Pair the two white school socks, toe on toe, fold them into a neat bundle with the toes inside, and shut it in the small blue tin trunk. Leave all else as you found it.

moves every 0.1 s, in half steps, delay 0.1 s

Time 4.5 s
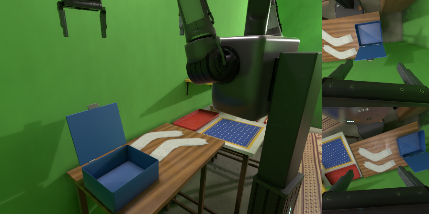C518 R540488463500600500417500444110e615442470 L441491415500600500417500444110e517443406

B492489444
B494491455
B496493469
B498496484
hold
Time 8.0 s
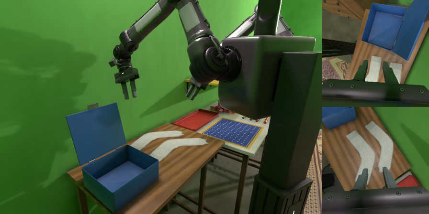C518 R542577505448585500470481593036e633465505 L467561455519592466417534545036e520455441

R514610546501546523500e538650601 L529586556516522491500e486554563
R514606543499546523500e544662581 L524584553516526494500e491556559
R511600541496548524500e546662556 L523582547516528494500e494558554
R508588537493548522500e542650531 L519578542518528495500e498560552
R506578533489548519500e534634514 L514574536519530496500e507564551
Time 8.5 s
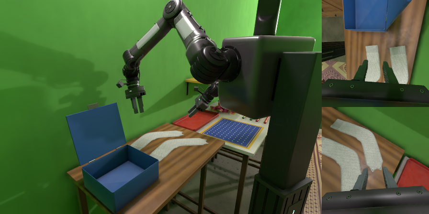C518 R545605517437574524517483597036e644506524 L473585470519595475434531568036e518470457

R501566530486548517500e524616500 L508566530518534498500e515566549
R497552525483548515500e508590496 L504560522519536501500e522566546
R493534517480548511500e490562493 L497552515518538502500e523556537
R488518507479546505500 L492546504518538505500
R486504500479546503500 L485536497519538508500
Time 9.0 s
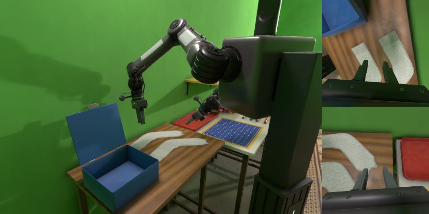C518 R544618523444573539559502581036e646528523 L474601476511598486462517591036e524485467

R482492495478546500500 L481528489515540510500
R480484491479546495500 L480524486514540512500
R478484493479548495500 L477526487514540512500
R479490495483548496500 L477532487513540513500
R477496494486548495500 L476536489511540515500
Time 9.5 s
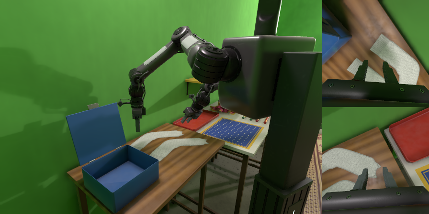C518 R538616522465583544588513546036e632540519 L467609473497600498498502600036e528492471

R475510497488546497500 L473548494510536514500
R474530502492540497500 L468564500508532513500
R481534504495528497500 L477556501506522509500
R492516502498512499500 L492526502
hold
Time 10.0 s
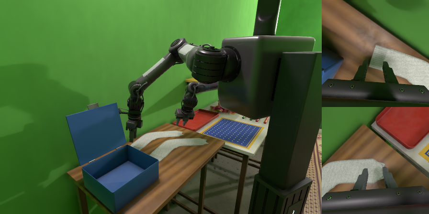C518 R531622522481587546598512516036e617547512 L461622472489599506522497597036e526503473

hold
R506498499
hold
R500504500498500499500 L499504497
R501524503491502489500 L500524500
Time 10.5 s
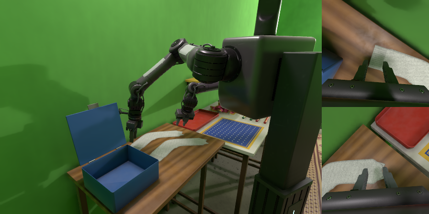C518 R532622522481587546598512516036e617547511 L461623472488599506522497598036e525503473

R502546504484504481500 L502544501498500499500
R502554501486502485500 L502552501
R503550499493500493500 L501552498
R504538498 L504540498
R504528498 L504526498
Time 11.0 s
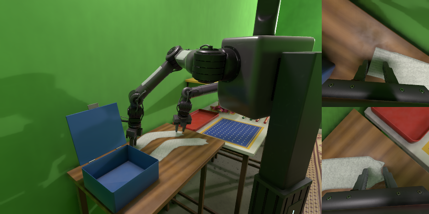C518 R532635523492592538599503514036e610550507 L461636473489599505522498598036e521513473

R504514498 L503512499
hold
hold
hold
R496502499500500500464 L505502503500500500464
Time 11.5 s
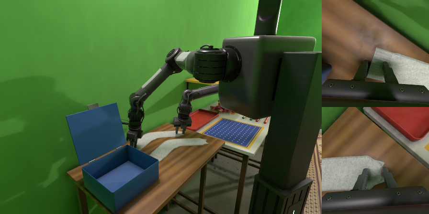C518 R532637523491592538599504514036e610550506 L461637473489599505522497598036e521514473

R489504498 L509502508
R488506497 L510502514
R489504498 L510504514
R494504498
L504504498
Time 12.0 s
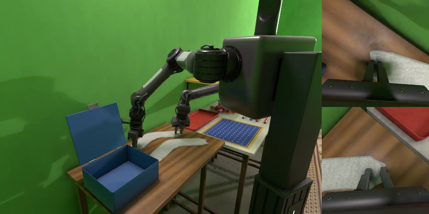C518 R528637522490592538599505514011e607550505 L462637476489599506522497598003e522514473

R506506499
hold
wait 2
R516474494496500499500 L512472493501502496500
R527444492490502500500e525480527 L520440492501502491500
R531428490489502505500 L526426494504504491500e507444497
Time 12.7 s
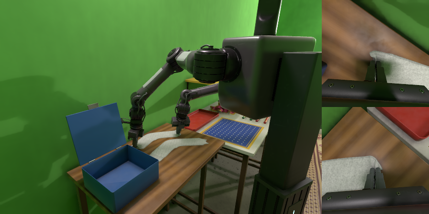C518 R529635522491592537599504514002e608550506 L463635475490599506522496597002e523512473

R537430484489502505500 L533430491505504489500e502444494
R541436482491502503500e534474528 L537436492505504489500e506454495
R544444482491504503500e532460531 L538444490503504488500
R548454480489504502500e538454533 L543454491503504488500
R553460476488504504500e545452531 L548462490505504489500
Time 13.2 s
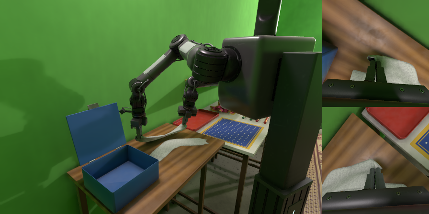C518 R540616518487595528599510511002e621540516 L472616473502599511525489596002e527496472

R559468475491504503500e550452529 L552470487506506492500
R559478475492502504500e547456523 L550478488506506492500
R538488483493502503500e528472512 L532486493
Re508490503 L512494496
hold
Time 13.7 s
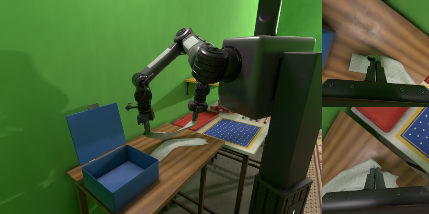C518 R553610512485597521599514507002e631531521 L483610471508599514528484595002e531491471

L498502499
hold
hold
R505498496 L505496496
R505498496
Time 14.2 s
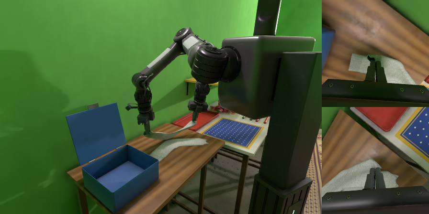C518 R552610512485597520599513507002e631531521 L483610471509599514528484595002e531491471

hold
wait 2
R501498498
hold
R502502497 L503504495
R506524487498500496500e490492500 L509524487
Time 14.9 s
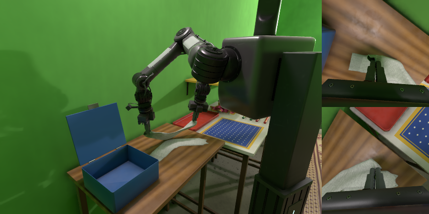C518 R553610512485597520599513507002e631531521 L483611471509599514528484595002e531492471

R512544479496500495500e481486499 L512542479
R514546476495500494500e481488499 L514548473
R516542470493500493500 L515544471
R517538468495500494500 L518538471
R519534469495500494500 L520532470
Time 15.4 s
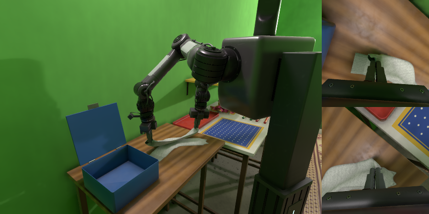C518 R556622505491598515599508507002e627531520 L487623464509599514528484595002e528500473

R519530472495500494500 L520528470
R518526471496500495500 L518524471
R518522471496500495500e488500497 L518522471501500498500
R518522471495500494500e482490498 L518520471
R518520471495500494500e485498497 L516520470
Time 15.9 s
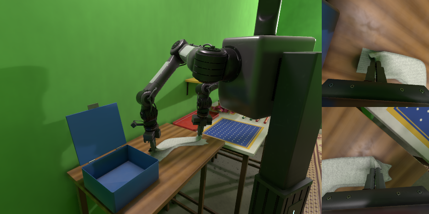C518 R561630498497599511600502507002e624533519 L492630456509598515528483595002e526505473

R516516472496500495500 L516518472
R511508484 L511508484
R506502495 L506500495
hold
hold
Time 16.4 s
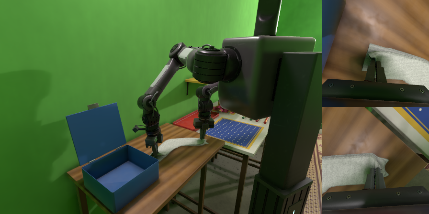C518 R563632494499600509600500507002e623534519 L494632453509598515528483595002e525508474

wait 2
L500498500
R500498500
hold
L503500499
hold
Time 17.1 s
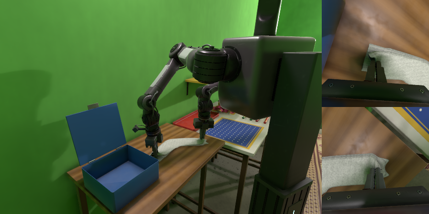C518 R562632494499600509600500507002e623534519 L494632453509598515528483595002e525508474

hold
L501498498
R503500499500500500540 L501498498500500500537
R507496497500502500540 L499494497
R514492497500502500540 L499490494
R516488499499500502540 L498486492
R516488499498500503540 L498482492501500503500
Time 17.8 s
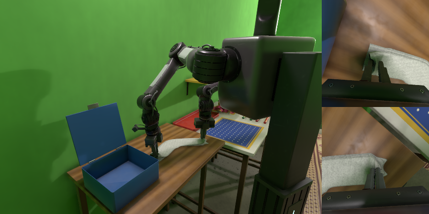C518 R564631494499600509600500506013e625533520 L493631452509598515528483595028e525507473

R511488498499500504533 L500478493
R508488498499500504500 L500476493
R506486499498500506500 L499474494
R503486499500500507500 L499472494
R498488499499500509500 L499470494
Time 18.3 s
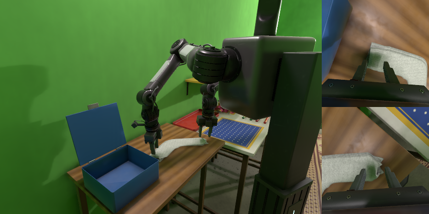C518 R566628494494600508600506506046e631532521 L492624451508599515528483595039e527503473

R497488498499500509500 L501470496
R498490499498500506500 L501478498
L501490498
hold
hold
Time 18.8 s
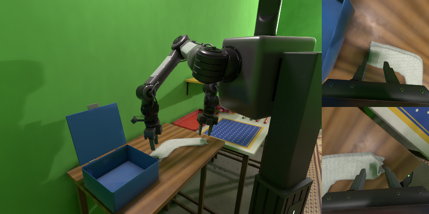C518 R565626494490599507599510506046e634531522 L492620450508599515528484595039e528499473

L501498498
hold
R502500497
R503500495
R502500497
hold
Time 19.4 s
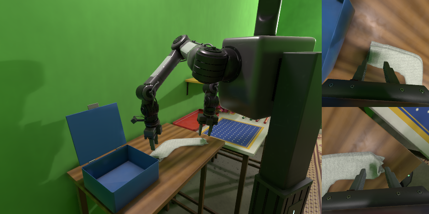C518 R565626494490599506599510506046e634532522 L492620450508599515528483595039e528499473

hold
R501502498
R502520497502500501500
R503538495502502501500
R502540497
R502532497
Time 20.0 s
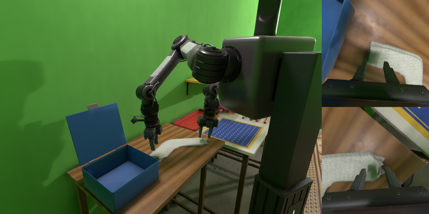C518 R566632494489599507599510505046e633535521 L492620450508599515528483595039e528499473

R501524498
R501518498
hold
R503502499
hold
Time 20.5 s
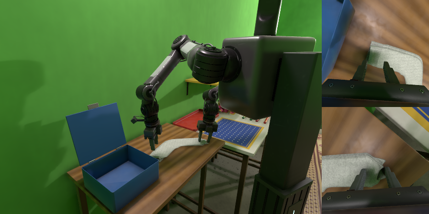C518 R565637493489599507599510505046e633537520 L492620450508599515528483595039e528499473

hold
R494502498502500501490
R484502499502500501490
R477502499501500503490
R477502499
R487502498499500502490
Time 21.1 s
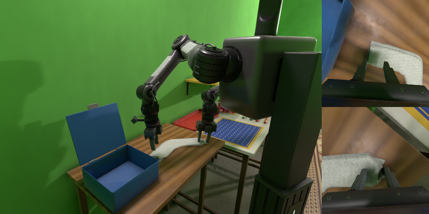C518 R563637493490599508599510505036e630538519 L493620450508599515528484595039e528499473

R491502499501502503490
R499502497502500501490
R497502498501500503490
R501500498499500502490
R504502498500500500490
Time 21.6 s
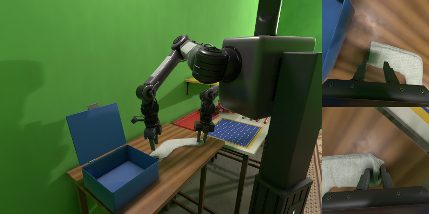C518 R561637493489599508599511505027e629538519 L492620450508599515528483595039e528499473

R504502498500500500490
R501500498500500500490
R503500499500500500491
R503502499500500500491
R504502498500500500491
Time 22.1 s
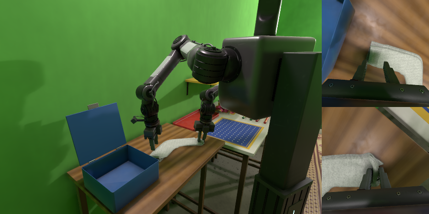C518 R561637493489599507599511505017e629538519 L492620450508599515528483595039e528499473

R504502498500500500495
hold
R506502499
hold
hold
R492468494500496500490 L503484492501508498500
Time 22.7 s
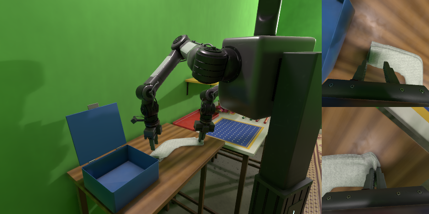C518 R560637493488599507599512505005e629538519 L492620450508599515528483595039e528499473

R478432490502492501500e481466506 L504470483502518497500
R464420485502488504500e474458506 L504462476504524498500
R456426479503484507500e472464502 L502462472503528499500
R447438475503482509500e471474500 L499464470504532501500
R441448476502480511500e466480493 L496468471504534501500
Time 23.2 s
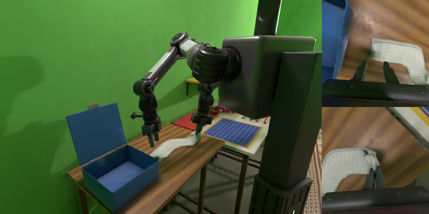C518 R553622490484598507598514514004e625531520 L493613446512598515544481588039e526496472

R438464477502480511500e464484492 L494472469503534502500
R440478478505480511500 L492474470502534504500
R443490478505480511500 L490478469502534504500e483492493
R447498478505482511500 L490480469504536505500e473480486
R450508481505484511500 L490484469504536505500e471478485
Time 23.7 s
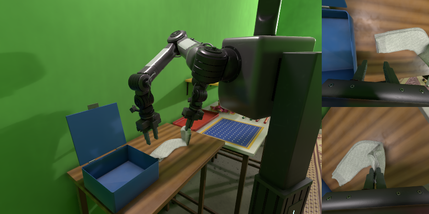C518 R535613484473596506591524534004e613527517 L490605437514598513572480566039e520492469

R452514482505484511500 L488486468504534505500e477490491
R456520482503484509500 L487488469503534507500e481500492
R460524485503486509500 L487490469501534506500
R462528484504488508500 L486492471501534506500
R464528485504488508500 L484492470503534507500
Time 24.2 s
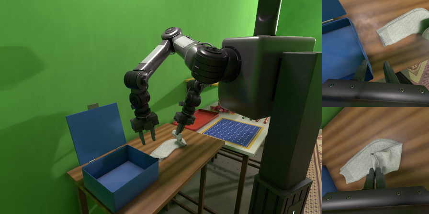C518 R522619479464593506583529547004e606531512 L486602429513598511591483538039e515492467

R466526486504488508500 L484494470503534507500
R470526487504490508500 L484496470503534507500
R474526489505490506500 L484496470500536507500
R476526489504490505500 L483496471500536507500e479498488
R478526490503492507500 L482498470500534507500e472484481
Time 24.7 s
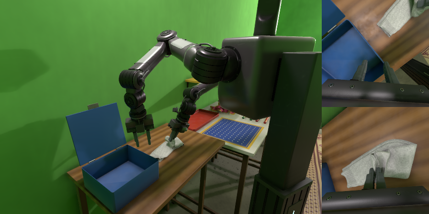C518 R512627475458591506576531557004e600535507 L481601421511599509599489505039e509494465

R480524491503494507500 L483500471501530506500e474494485
R488514492 L492498483501520503500
R498504496 L500498493
R503498502500498500500
hold
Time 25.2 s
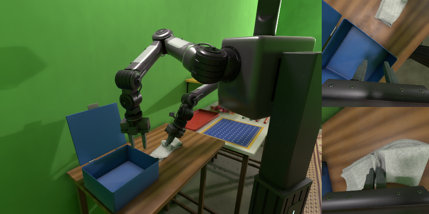C518 R508631474455589505573533560004e599537505 L477601416509599507599492487039e506493463

L503498499
hold
hold
hold
hold
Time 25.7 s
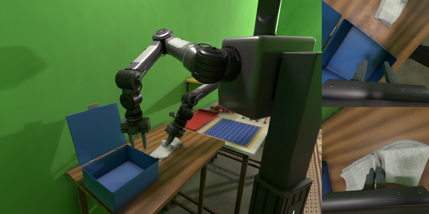C518 R508631474456590505573533560004e599537505 L477601416509599507599492487039e506493463

hold
R496498492499500502540
R487496484497500505540
R484494481497498505540
R484494481498498506538
R484496481498500506500
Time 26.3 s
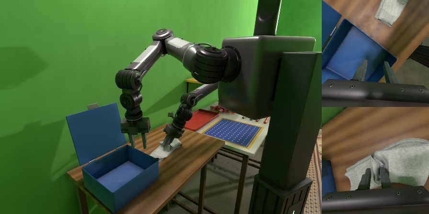C518 R505631470453588503571536560036e597538504 L477601416509599507599492487039e506493463

R482496480495500507500
R479496478495498507500
R477494477495498507500
R475486476495498507500
R477474477497498505500
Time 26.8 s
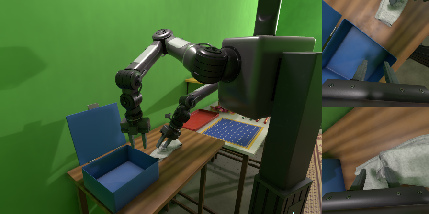C518 R498629465448585499568543559046e595540501 L478601416509599507599492487039e506493463

R490458486496500502500
R508446503498502499500
R532454527498508492500
R553468546499512484500e521470529
R569482559501514481500
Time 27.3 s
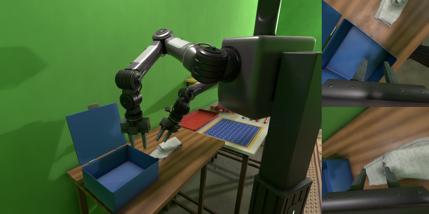C518 R501619467451587499572542556046e596536504 L478601416509599507599492487039e506493463

R574492565501516481500
R577500568500518478500
R577508568500520478500
R570520560501518481500
R558528550503514485500
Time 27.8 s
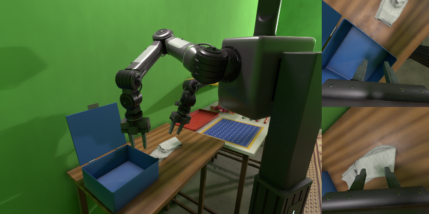C518 R522620487470595506587525541046e607531513 L478601416509599507599492487039e506493463

R536522529502508489500
hold
hold
R502498497
R503502499
